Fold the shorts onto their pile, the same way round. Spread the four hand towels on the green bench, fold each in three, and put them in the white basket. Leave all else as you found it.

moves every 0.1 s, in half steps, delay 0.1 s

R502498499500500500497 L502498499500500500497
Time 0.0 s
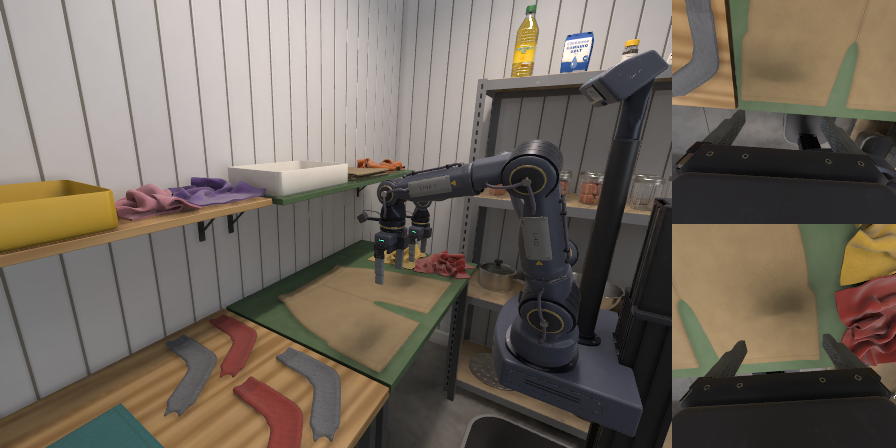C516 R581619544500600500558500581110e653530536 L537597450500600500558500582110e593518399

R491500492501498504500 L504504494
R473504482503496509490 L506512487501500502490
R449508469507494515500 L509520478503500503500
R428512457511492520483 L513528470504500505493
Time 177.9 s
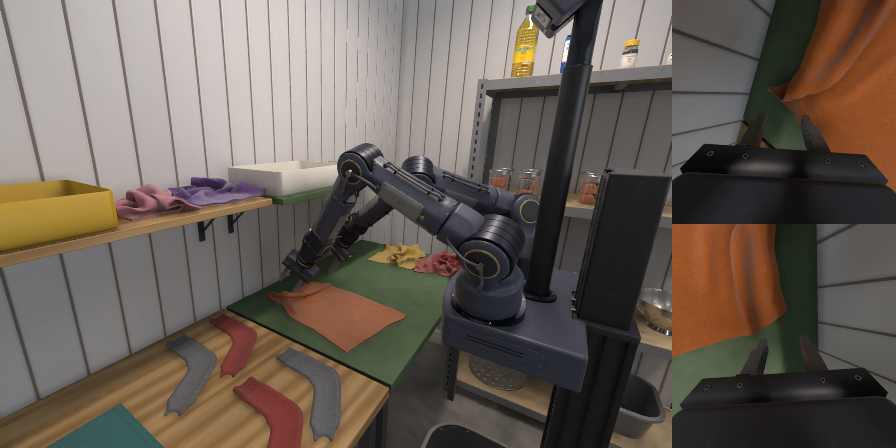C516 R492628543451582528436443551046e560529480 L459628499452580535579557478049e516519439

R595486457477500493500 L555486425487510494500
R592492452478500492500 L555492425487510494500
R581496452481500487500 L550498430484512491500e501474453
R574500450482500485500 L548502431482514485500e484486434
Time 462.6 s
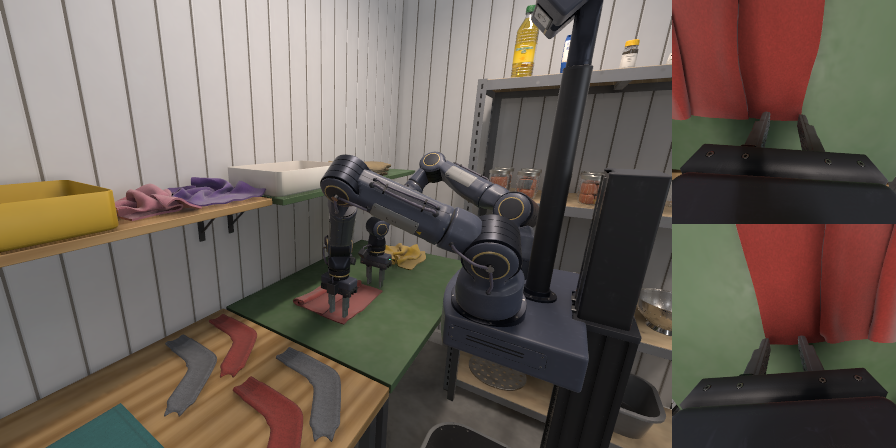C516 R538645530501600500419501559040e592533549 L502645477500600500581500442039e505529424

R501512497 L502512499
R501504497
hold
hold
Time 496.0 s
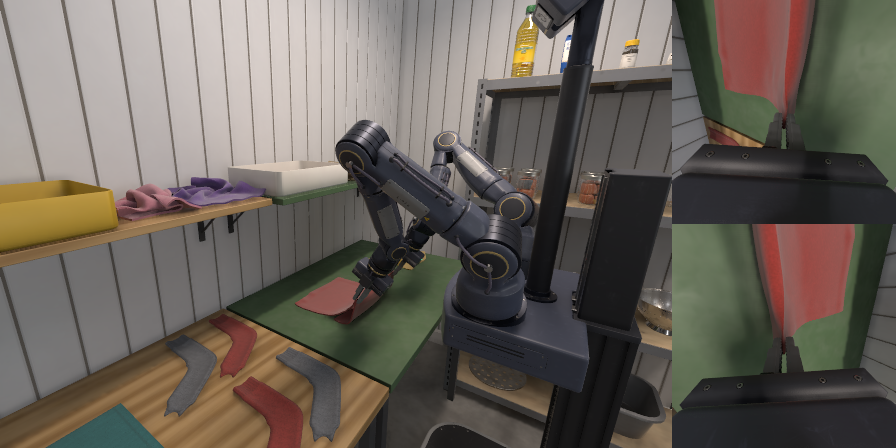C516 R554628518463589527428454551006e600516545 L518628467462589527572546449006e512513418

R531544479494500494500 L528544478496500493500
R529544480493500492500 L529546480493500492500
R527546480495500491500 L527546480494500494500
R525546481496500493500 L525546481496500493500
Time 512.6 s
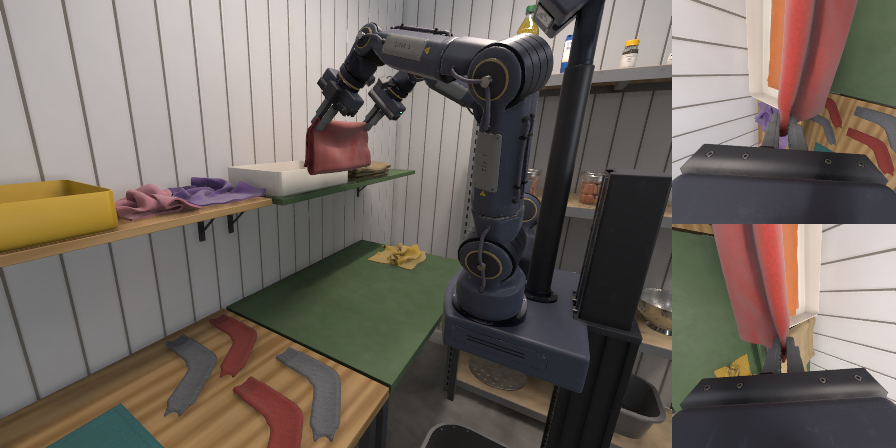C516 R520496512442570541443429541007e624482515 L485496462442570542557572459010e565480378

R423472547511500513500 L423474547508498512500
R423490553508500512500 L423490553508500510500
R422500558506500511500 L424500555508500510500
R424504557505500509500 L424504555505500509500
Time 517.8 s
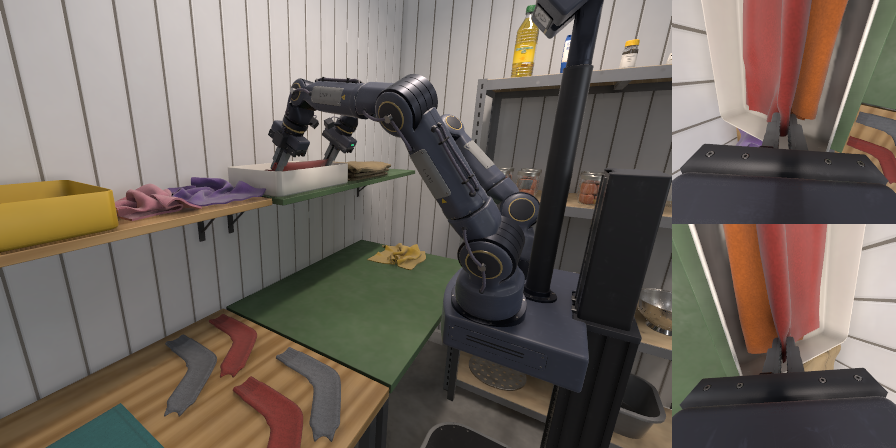C516 R491529532458586530430449550007e592500521 L456529482458586529570551451010e533489406

R511518494495500491500 L511518494495500491500
R507510496496500495500 L507510496
L504502499497500499500
R504498499499500498500
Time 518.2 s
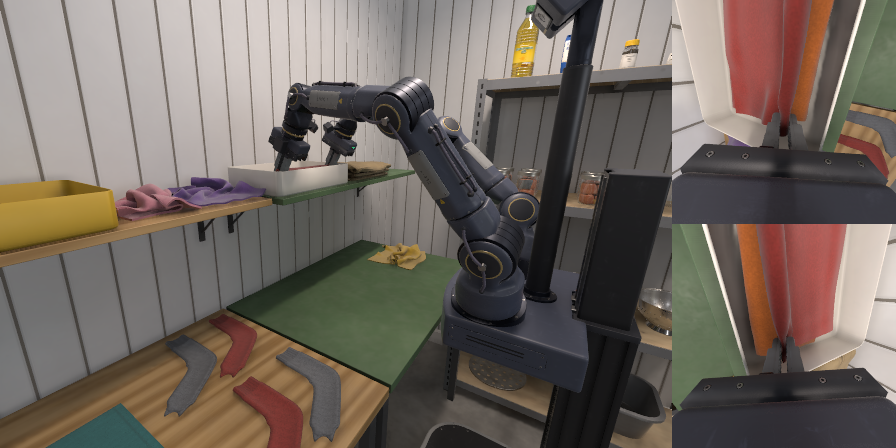C516 R492533531462589526428454551007e590501522 L457533481463589527573546449010e532490407

hold
hold
hold
R503498501500500500506 L504496499501500502510
hold
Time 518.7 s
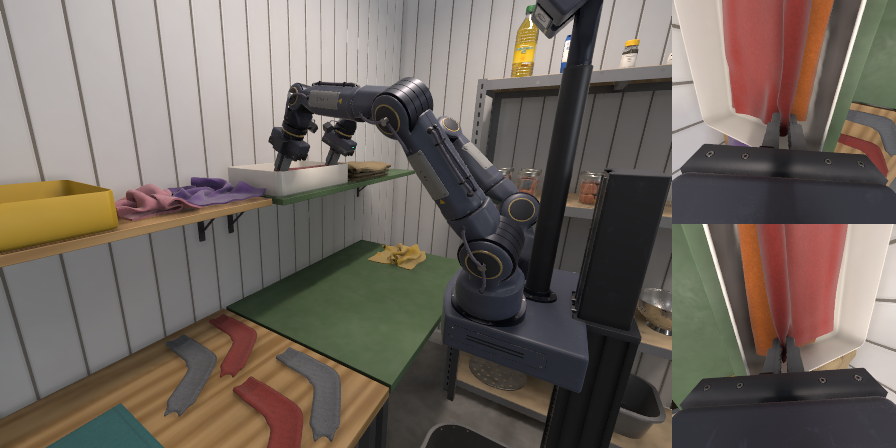C516 R492533531463589527427455551007e590502521 L457533481463589526573546449010e532490407

R504496499498500501515 L502494499500502500511
L502494499
R504496501500500500504 L502494499502500499504
hold
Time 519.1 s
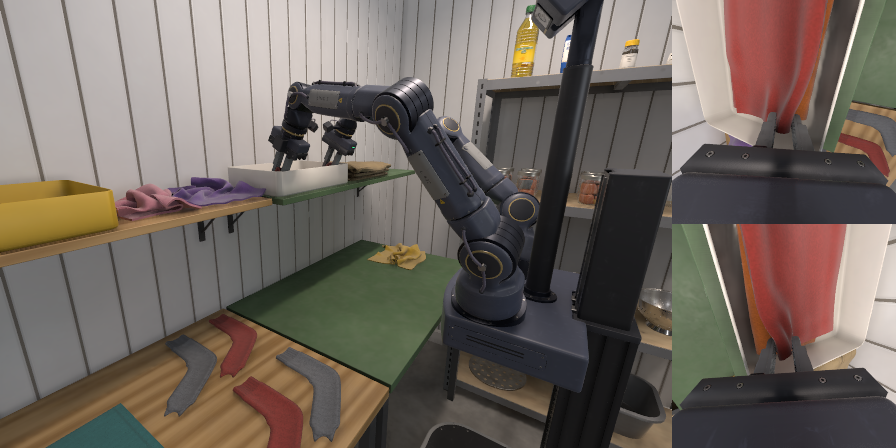C516 R492532531463589526427455552022e590502521 L457532481463589526572546448021e531491407

R504496499 L504496499500500500500
hold
hold
hold
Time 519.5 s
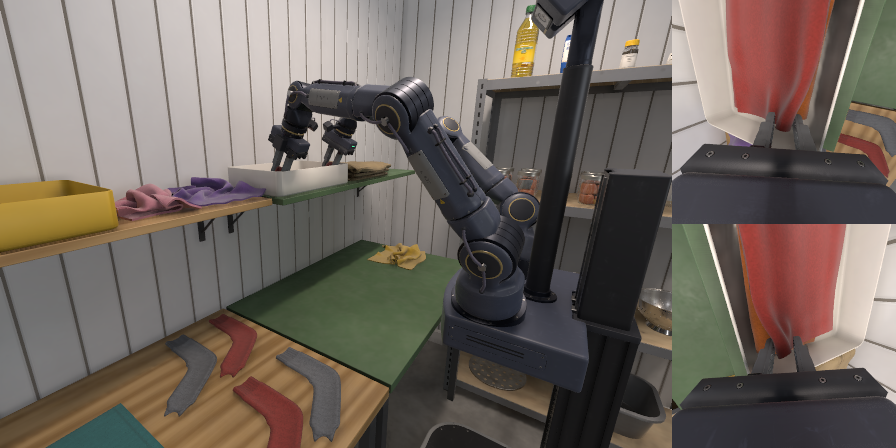C516 R493532531463589526427455552026e590502521 L457532481463589527572546448025e532491407

R504492499501500502503 L505492496501500502503
R508484497501500504505 L507484496501500502505
R511472494 L511474494503500503500
R513466494503502503506 L513468494503500503507
R514462491504502505500 L514464491501500504500
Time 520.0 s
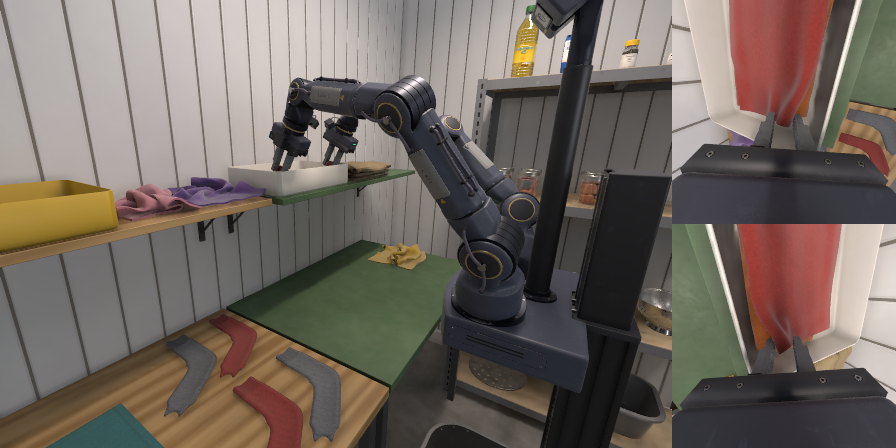C516 R493529530462588527428453551029e591500521 L458529480462588528572547449030e533490406

R516464490504500505500 L514464491501500504500
R515464493 L515466493503500503500
R515464493503500503500 L514466491503500503500
R514466491503500503500 L514464491504500505500
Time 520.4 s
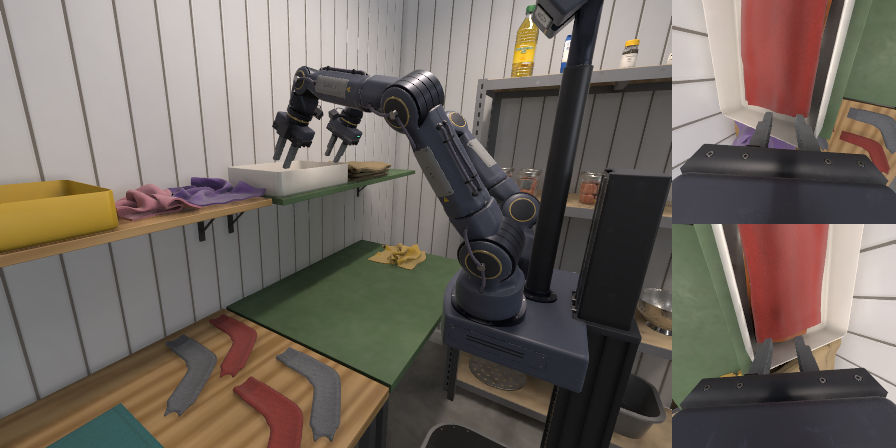C516 R496522528459587529429450550032e593497519 L460522478460587529571550450032e535488404

R514466491503500503500 L514464491
R513470494501500504500 L515470493501500504500
R511480496 L511478494
R508490497501500502500
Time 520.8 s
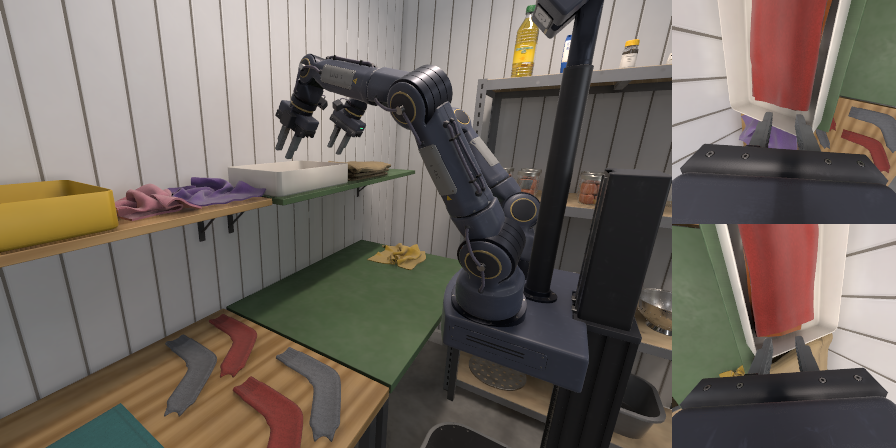C516 R498515527457585531431447550032e595495517 L462515476457585531569553451032e538486402

hold
R502498499
hold
R506498498 L506498498
R520498489e512498511 L519496487
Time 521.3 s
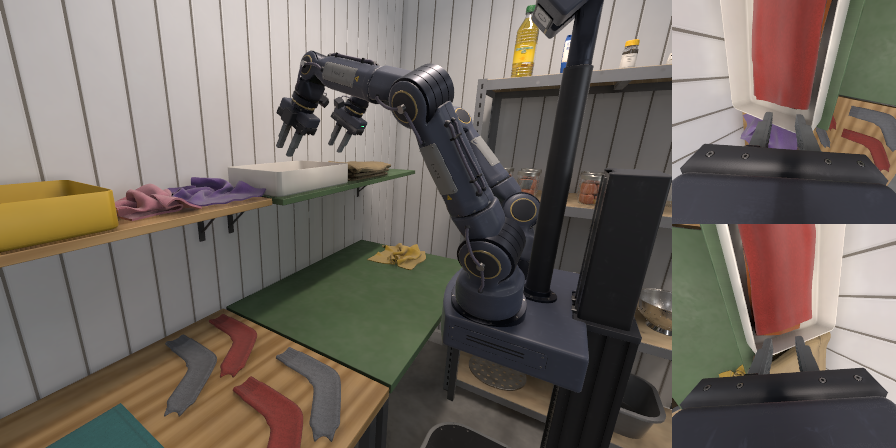C516 R498514527457585531431447549032e596495517 L463514476457585531569553451032e539486402

R539496478500500500505 L538494475
R568494471 L562492458
R590494466500500500509 L577492447
R602496470 L581494441
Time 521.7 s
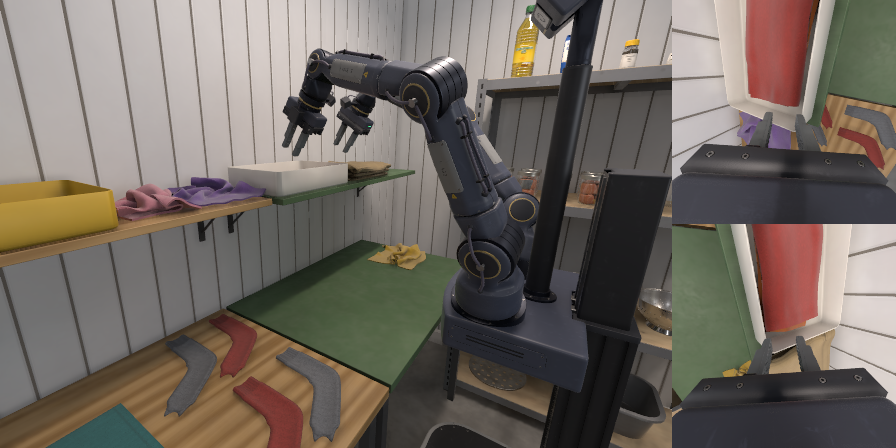C516 R505514523457585531431447549037e603491519 L469514472457585531569553451032e544483396

R601502474499498498506 L574502445499500498503
R595524483496498495500 L561520454499500496500
R590546491495500491504 L552536461496500495500
R582564498493500492500 L544548468496500493500
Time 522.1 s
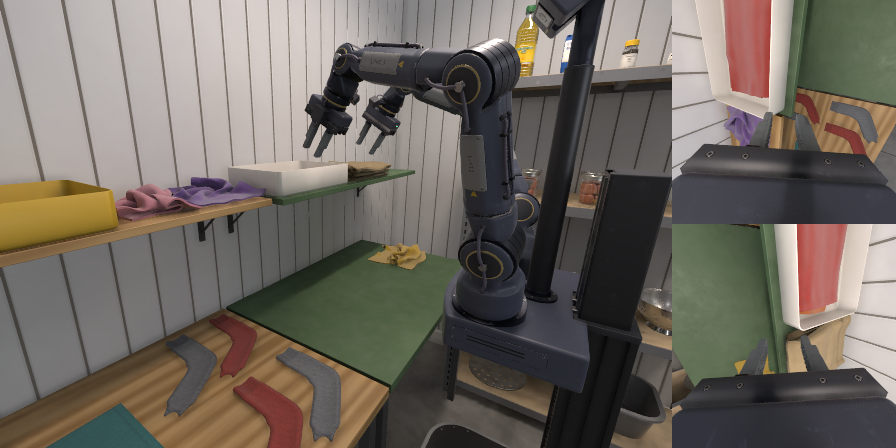C516 R526515518457585530430447549047e624485521 L484515460457585531569553451032e558480383

R575572504494500494505 L537556473496500493500
R568578509496500495500 L530560475
R563580512496500495504 L528560478497500497500
R560582520496500493500 L527560480496500495500
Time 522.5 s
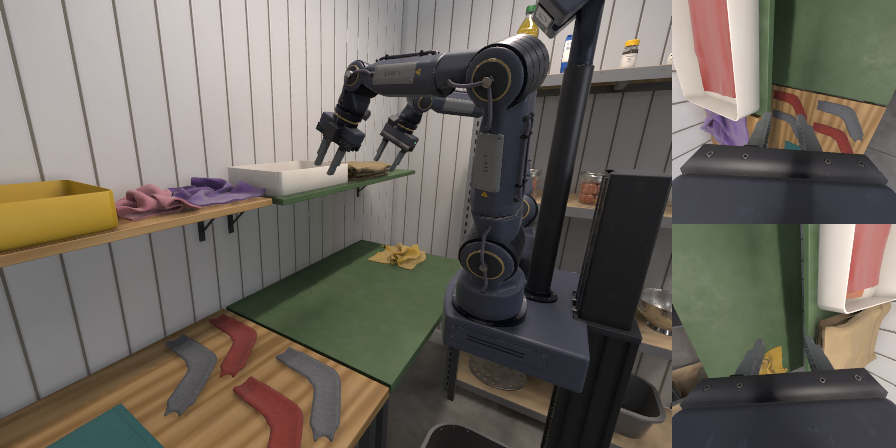C516 R543532519461588527428453551060e644481517 L492528454460587528571549449035e566480377

R556582528496500493508 L526560483496500495500
R551582533496500493500 L522558484496500493500
R548582537496500495506 L520556485496500493503
R548582541496500495500 L519554487496500493500
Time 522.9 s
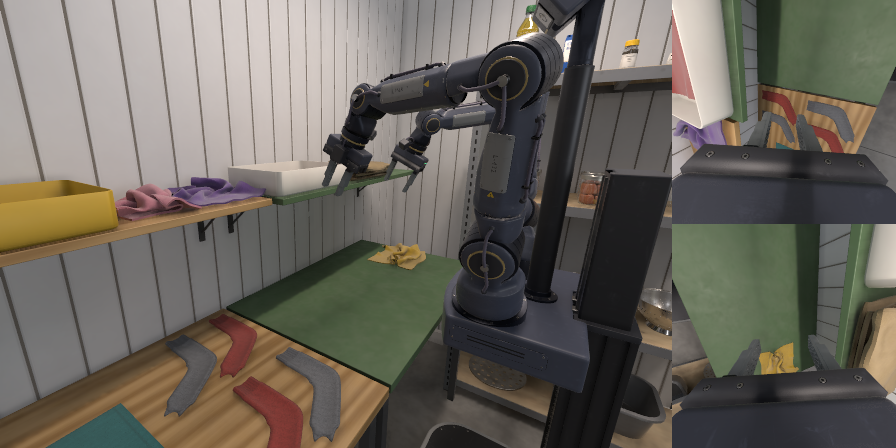C516 R552547524465590525426457552068e650481513 L497539451464589526573545448035e568480376

R546580542496500495506 L518552490496500495500
R544580544496500495500 L518552490496500495500
R545580546496500495506 L516550490496500495504
R543580547498500494500 L512548492496500495500
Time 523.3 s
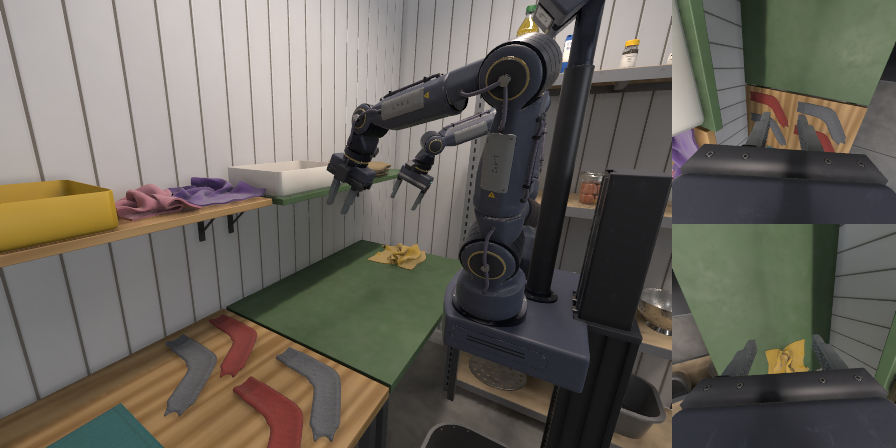C516 R562565533468592522425461553080e652481512 L500551449468592523575540447038e568480376

R543580547498500494506 L511546494496500495500
R539578548496500495500 L511544494496500495500
R538578550496500495503e485520549 L509540495496500495500
R534580556496500495500e480528560 L508540497496500495500
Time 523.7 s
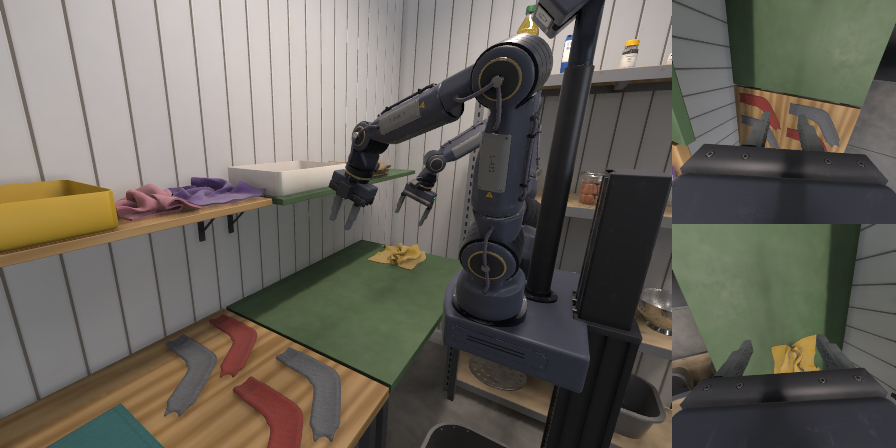C516 R570582543472594520423465554092e650482517 L502560448471593521576536446039e565480378

R526578559496500495503 L508538497
R517576564498500494500 L508536497499500496500
R514576567498502494503 L507534496
R508572569496502495500 L506532498499500496500
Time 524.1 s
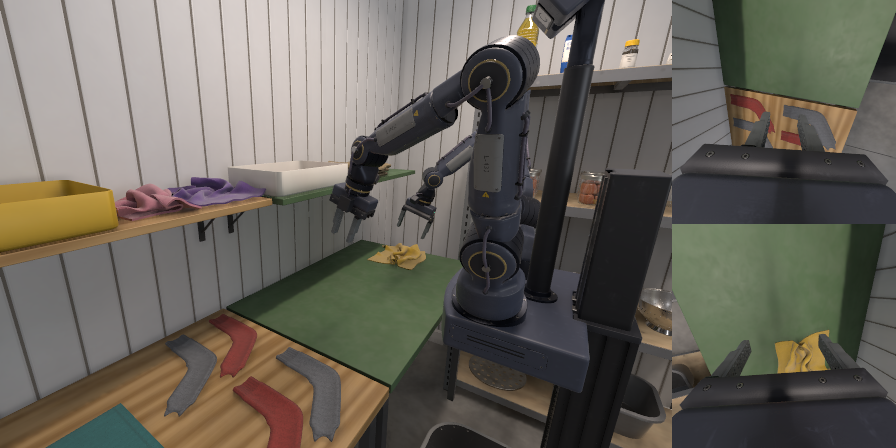C516 R575601557476596517422471555101e643491534 L503570447474595519577532445039e561480380

R506570568496500495504 L506528498
R502570569498500494500 L506528498497500499500
R500570570497500492503 L506528498497500497500
R494570570495500491500 L506526498
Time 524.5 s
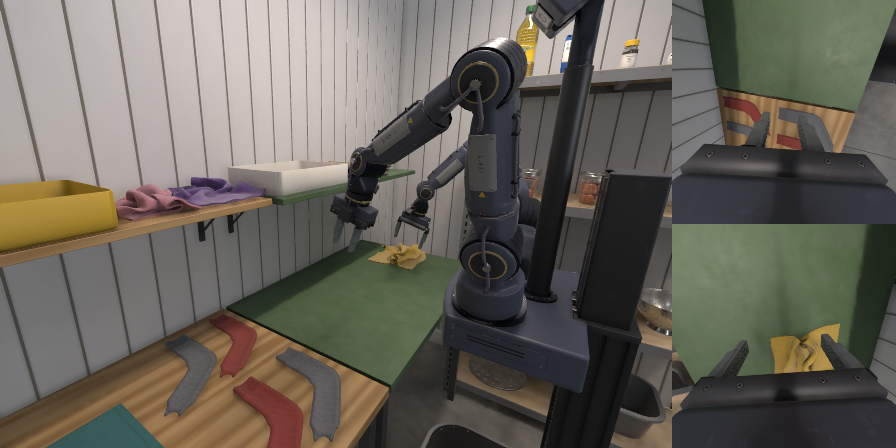C516 R576614570479597514421475556105e639500545 L504575447476595518578530445039e558480382

R490568569492500490500 L504522499497500497500
R481564568492500488500 L503518497
R474562568491500486500 L504518499499500498500
R472566560490500482500 L504516499499500498500
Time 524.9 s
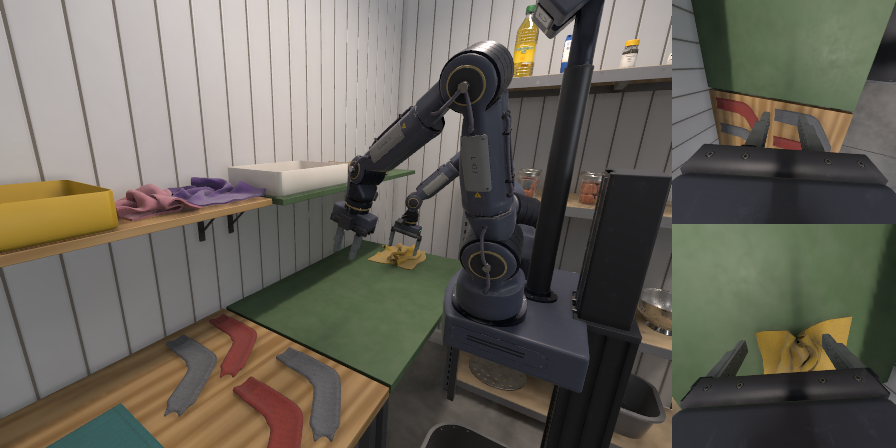C516 R574629585487599509419484557108e633517557 L505580447478596516578527444039e555481384

R476566546490500482500 L503514497
R482562527491500486500 L503512497
R493550511496500493500 L503508497
R498530501499500496500
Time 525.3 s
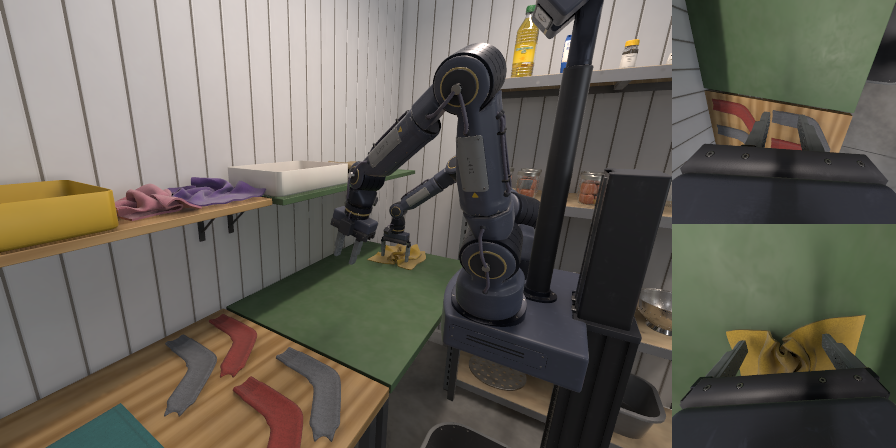C516 R569644595499600500418499558108e622538564 L505584447479596515579526444039e553481385

hold
hold
hold
hold
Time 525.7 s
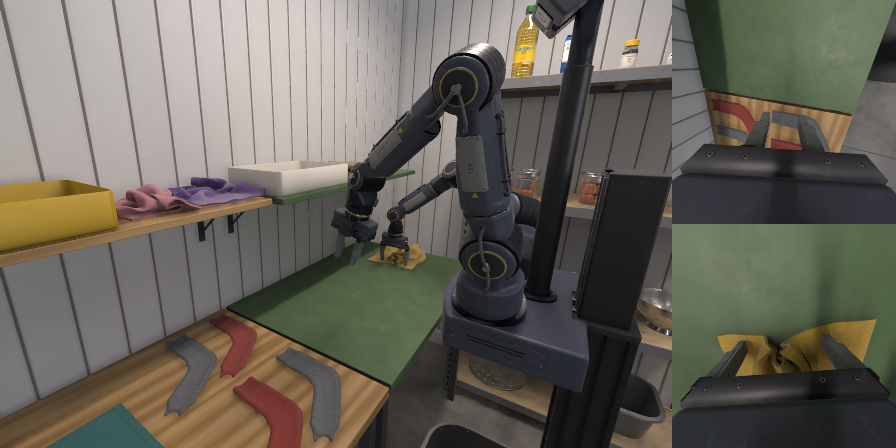C516 R568647595500600500418500558108e621539564 L505584447478596515579526444039e553481385

hold
R499498498 L499500498
hold
R499498498
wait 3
R499500498
R499504498
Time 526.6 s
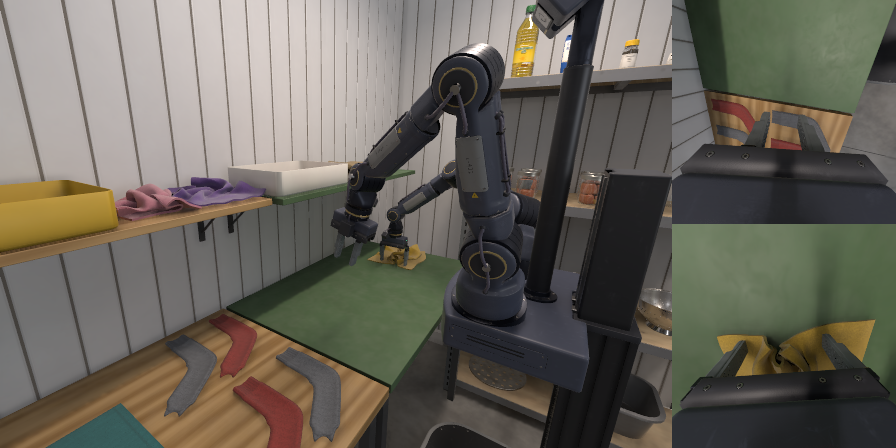C516 R568647595500600500418500558108e620539564 L505584447479596515579526444039e553481386

R501504497
R502504499
R502504499
R501504497
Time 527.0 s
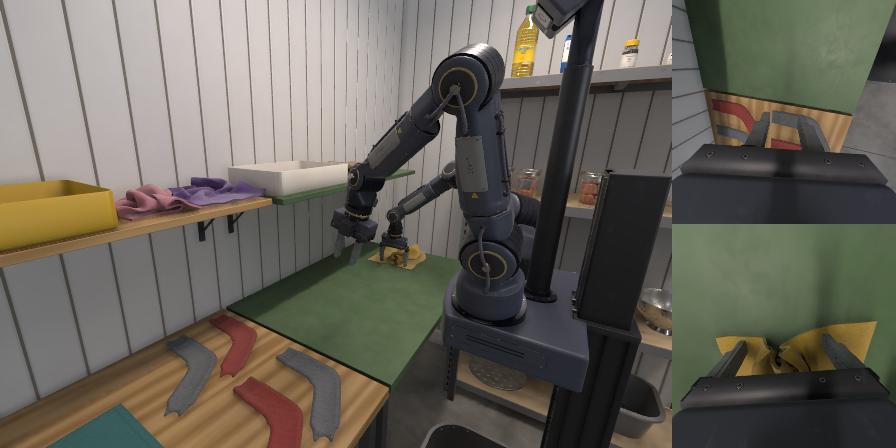C516 R568648595500600500418500558108e620540564 L505584447478596515579526444039e553481385

R501504497
hold
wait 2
R497504491
R489504480
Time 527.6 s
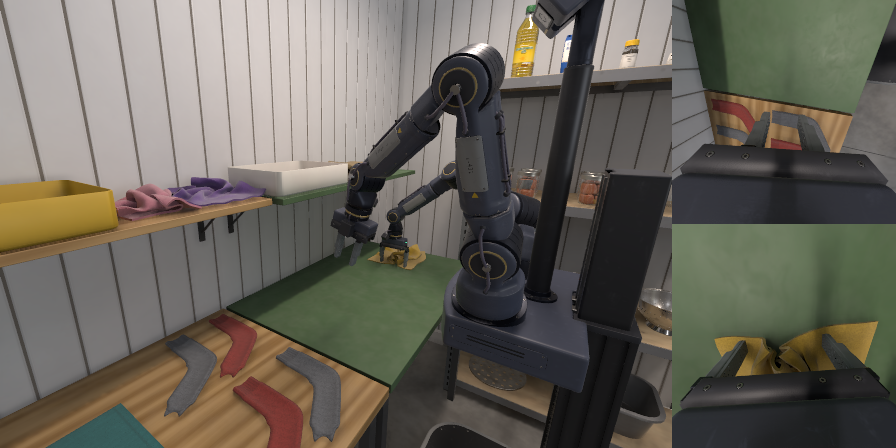C516 R568649595500600500418500558108e620540564 L505584447478596515579526444039e553481386

R479502463
R473502450
R464504436
R459504427
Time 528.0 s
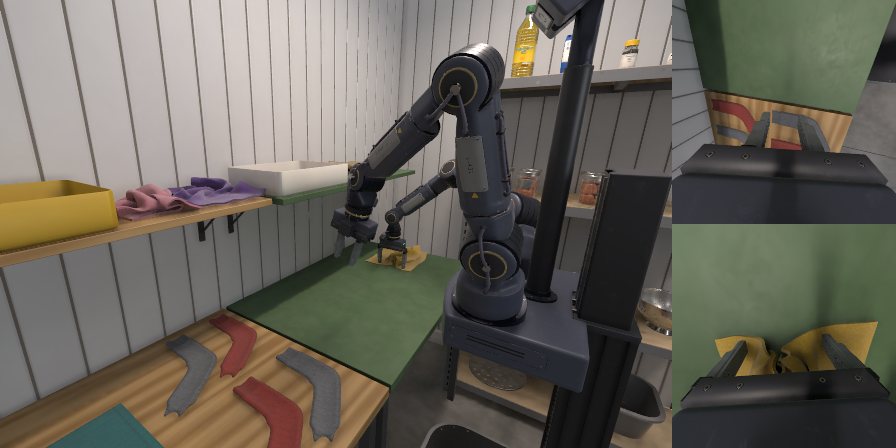C516 R564649590500600500418500558108e617538563 L505584447478596515579526444039e553481386

R457502424
R454504420
R457504424
R457502424
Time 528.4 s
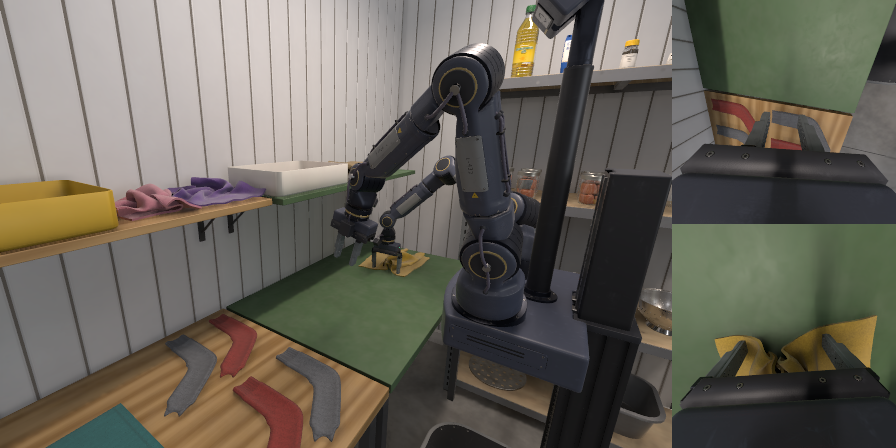C516 R554649574500600500418500558108e607535558 L505584447478596515579526444039e553481386

R457504422
R457504422
R457504422
R455504424
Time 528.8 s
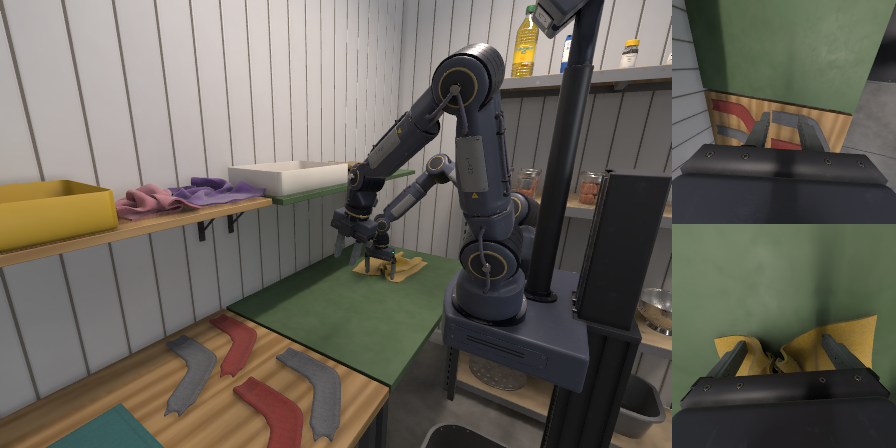C516 R546649561500600500418500558108e600533554 L505584447478596515579526444039e553481386

R455504422
R457504422
R457502424
R457504424
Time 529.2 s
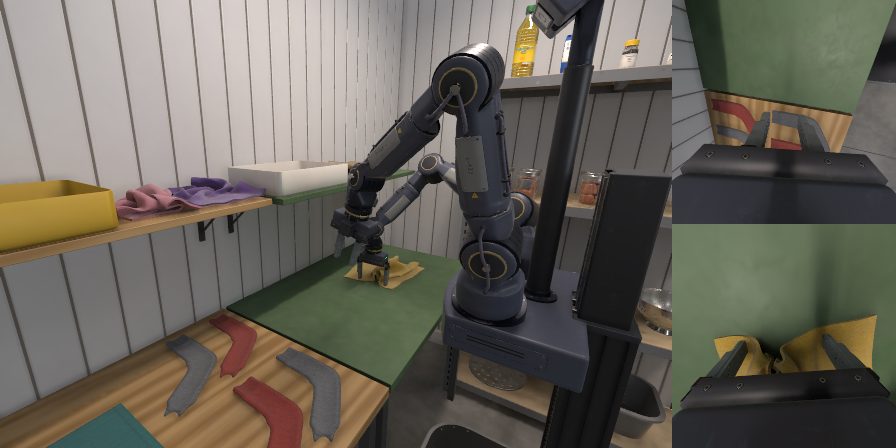C516 R536649544500600500418500558108e588533546 L505584447478596515579526444039e553481386

R457504422
R457502422
R457504424
R455504422
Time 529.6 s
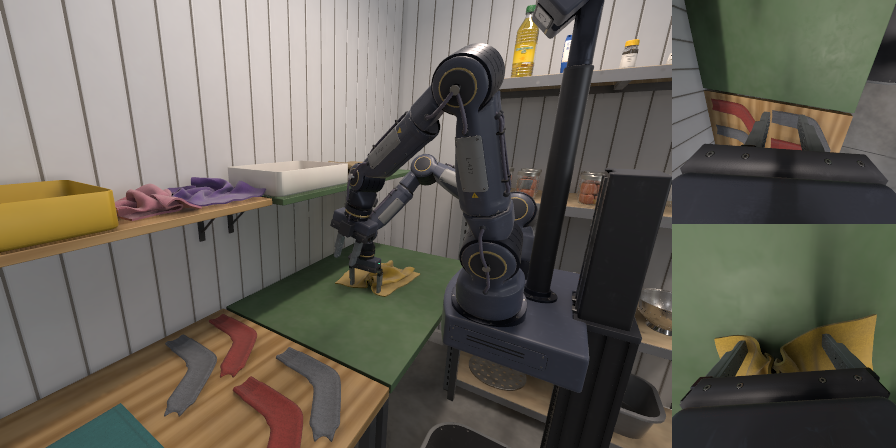C516 R527649530500600500418500558108e579534538 L505584447479596515579526444039e553481386

R457504422
R458504426
R457504424
R458504426
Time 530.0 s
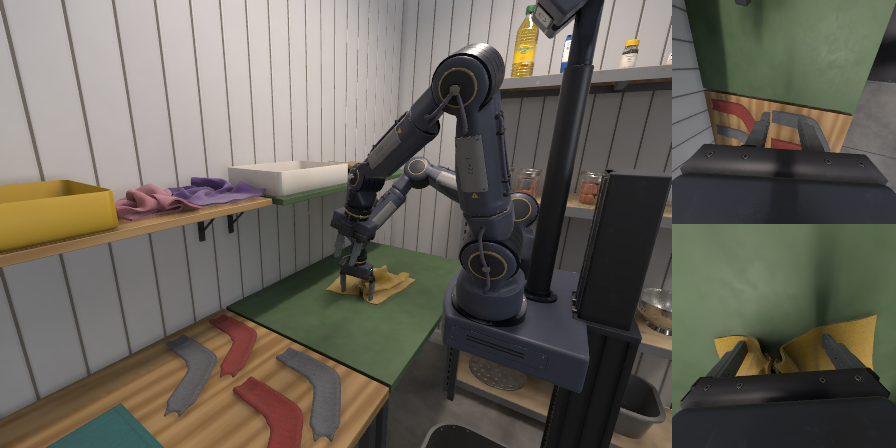C516 R519649517500600500418500558108e573535531 L505584447478596515579526444039e553481386

R462504432
R470504443
R479504456
R485504469
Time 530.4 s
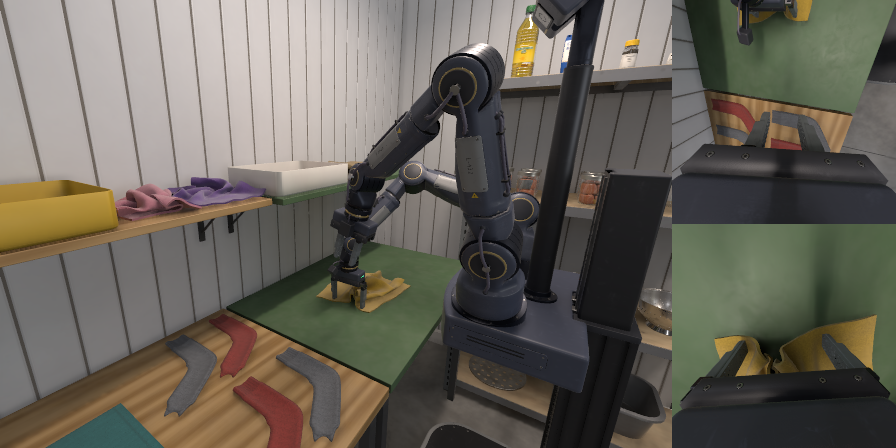C516 R510649502500600500418500558108e566539520 L505584447479596515579526444039e553481386

R494504483 L502498499
hold
hold
hold
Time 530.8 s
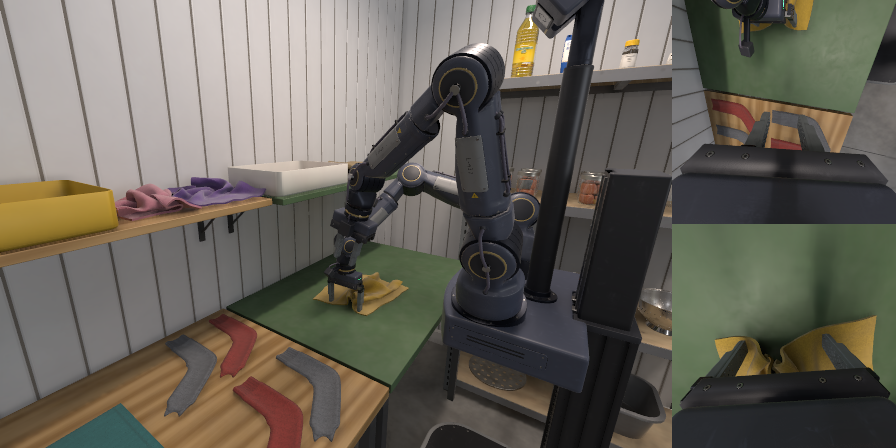C516 R508649500500600500418500558108e565539519 L505584447479596515579526444039e553481385

R503486497501500502497 L502500499
R503464497501500502490 L503504501
R504438499502500506490 L504512507499500498500
R509424503503502508481 L506522513499500496500
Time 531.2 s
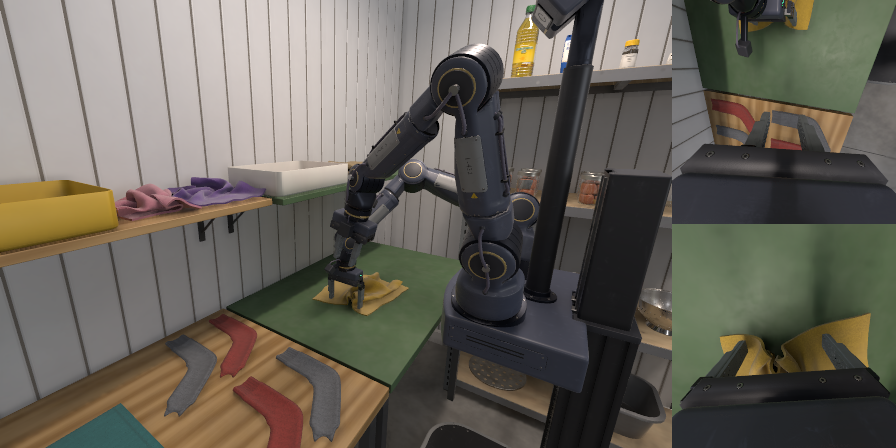C516 R509644499499600501418499558108e566536519 L505585447479596515579526444039e552481386

R532434521505500509500 L508534518496500495500
R555456538505500509486 L510542522496500495500e450516534
R569474548504500507500 L508546525496500495500
R574480551504500505492 L508548525496498495500
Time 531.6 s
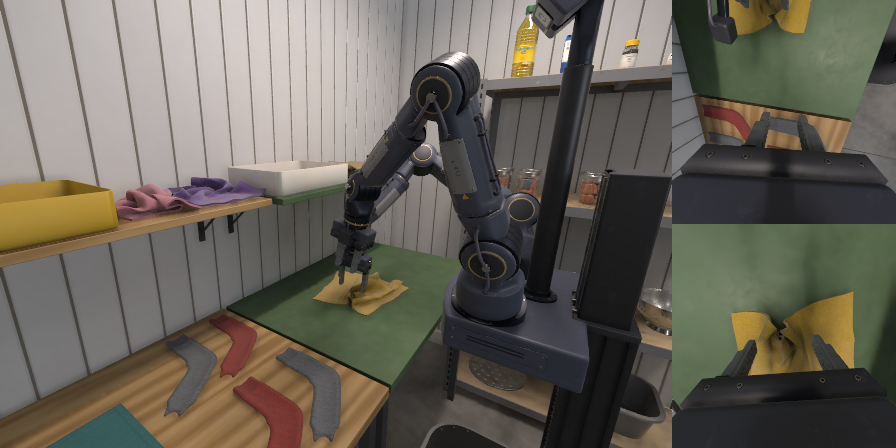C516 R516632505493600504419492558080e573522521 L506593451483598513580522444039e546483391

R575486548504500505500 L511548526497500497500
R578488550504502505492 L512550530497500497500
R577494548506502506500 L514552535496500495500
R579500547507504508494e541464507 L519556544496500493500
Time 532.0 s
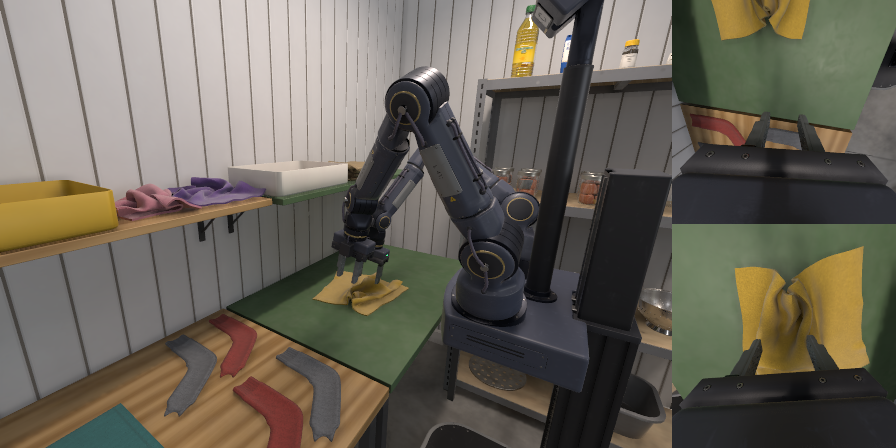C516 R531630515489599507420487558064e584511526 L508604457486598510581518444039e536487400

R579504545507506508500 L524558551496500493500
R576506544507508508494 L526558557496500495500
R573508541507506508500 L527558561496500495500
R570510538507506508493 L528556558496500495500
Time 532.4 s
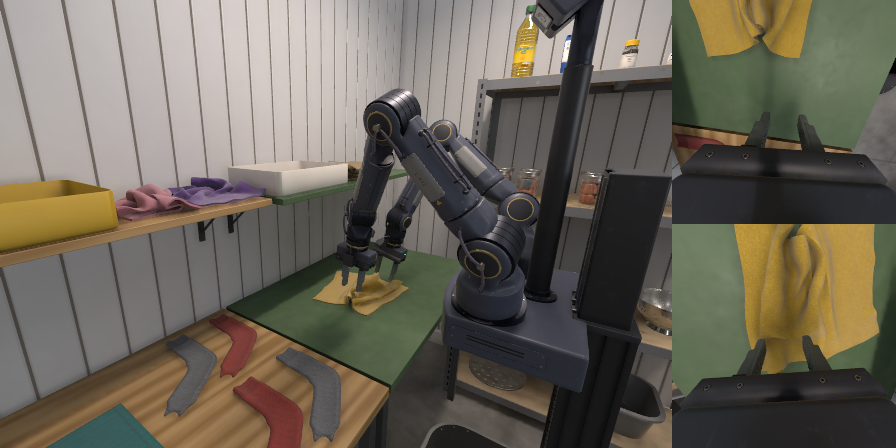C516 R547631525483598513423478560052e591504525 L512616468490599507581512443039e528494415

R558510529506506506500e488486466 L525546549496500495500
R546508518505504503500e509502514 L520536540
R540508518504504505500e532512557 L517532537499500496500
R536512519504504507496e538522569 L520538540496500495500
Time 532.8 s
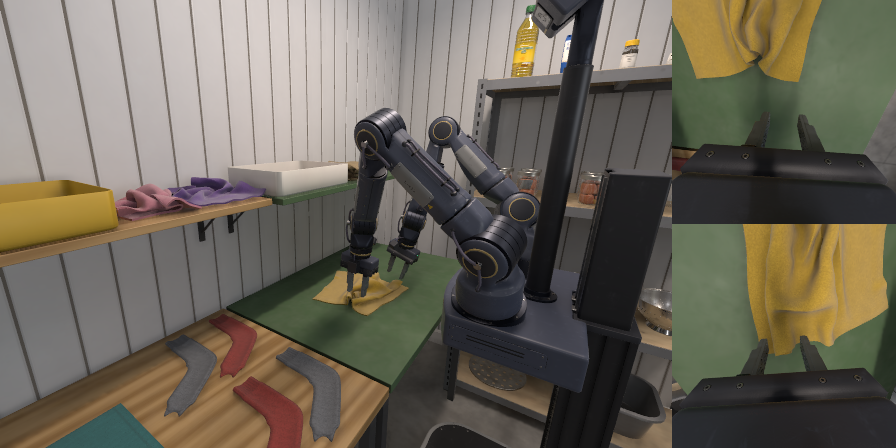C516 R558633530479596517426473562045e591500521 L517625478494600504582508443039e524502429

R532518519506504506500e535532573 L524550547496500493500
R523522513506502506500e526536563 L524552547496500493500
R515524508504502505500 L518542536496500493500
R508518504504500505500 L511526521
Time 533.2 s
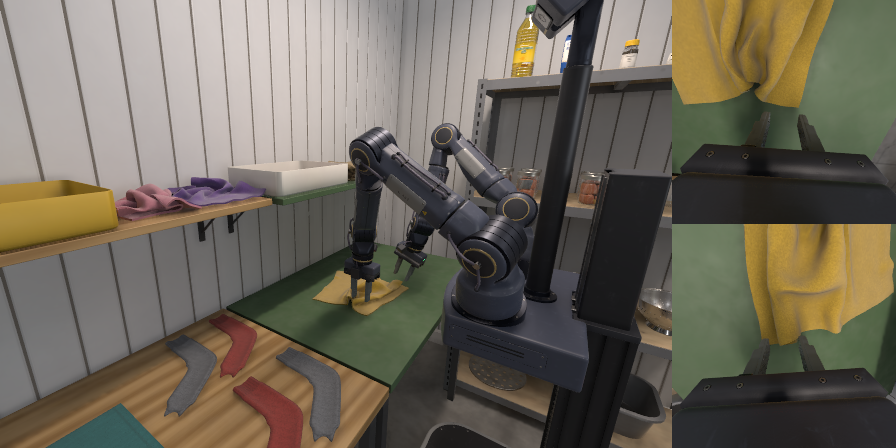C516 R564637534475594521429467563041e599508537 L521637488499600500582501443039e521514442

R504508501 L506510506499500498500
hold
hold
hold
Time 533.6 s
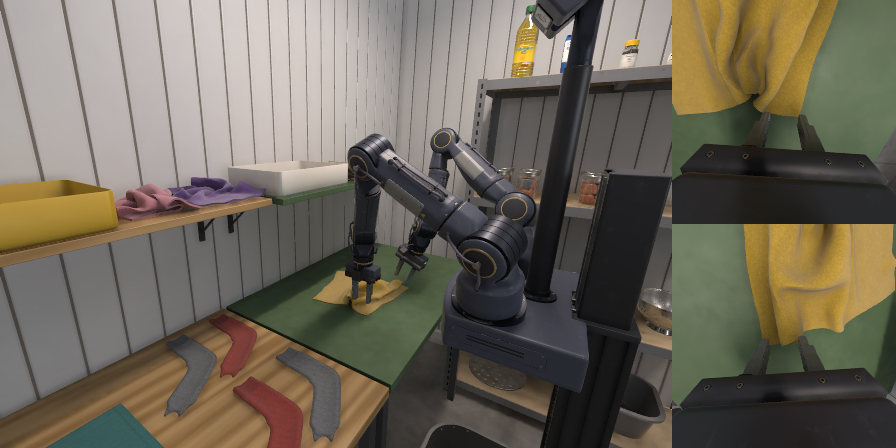C516 R565639534474594522430466562041e599510540 L522638489500600500582500443039e521516444

R496500501500500500505 L499504498
R491502505501500502518 L499512498
R488506508503502501500 L499520496
R488510508505502503523 L499524496502502499500
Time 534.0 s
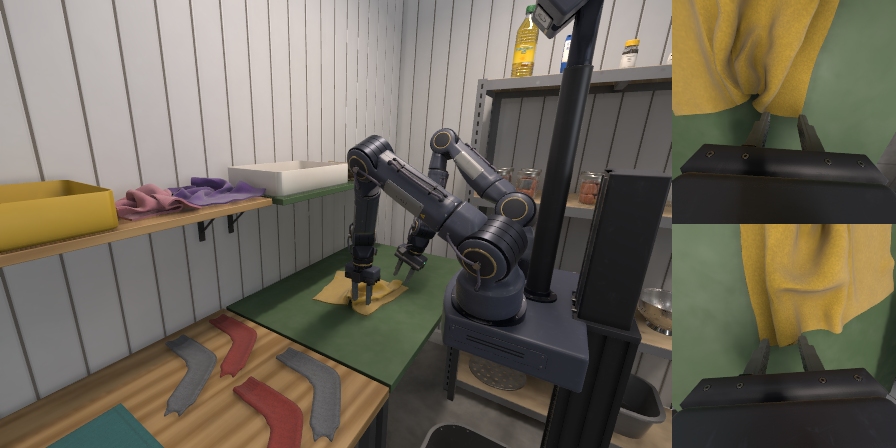C516 R564639535473594522430465562048e599510540 L522640489500600500582500443039e521517444

R489514506 L499528496
R497516503 L499528496
R499514503 L499522498501500502500
R500510500 L501516497
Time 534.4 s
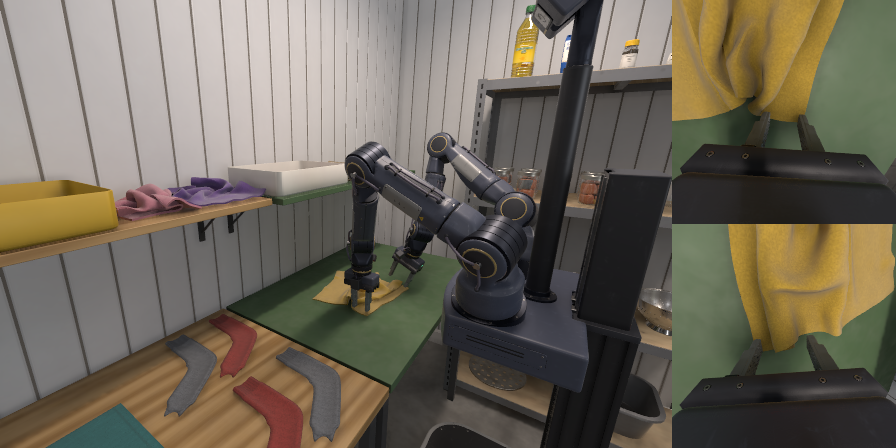C516 R562643537473593525431463562064e597515542 L521646489500600500581500442039e520521447

R502506499 L502506499
R501502497500500500503
hold
hold
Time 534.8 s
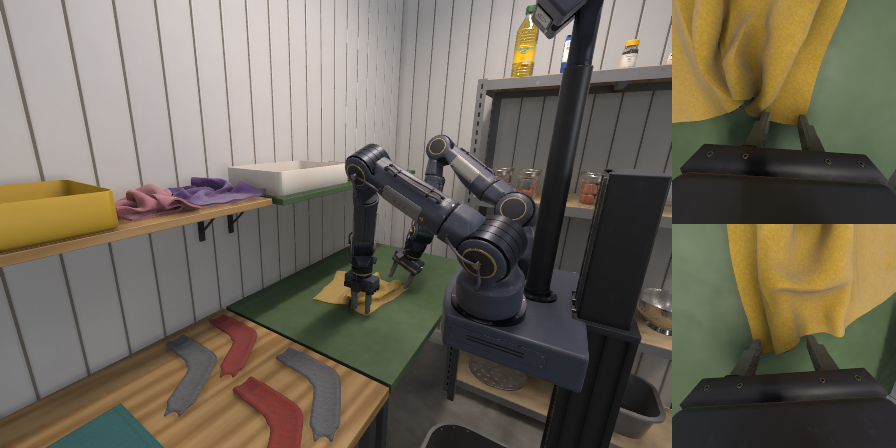C516 R562644537473593525431463562064e597516543 L521647489500600500581500442039e520522447

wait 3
L501500497
R502500499 L501504497
R502504499 L502506499
L500504500
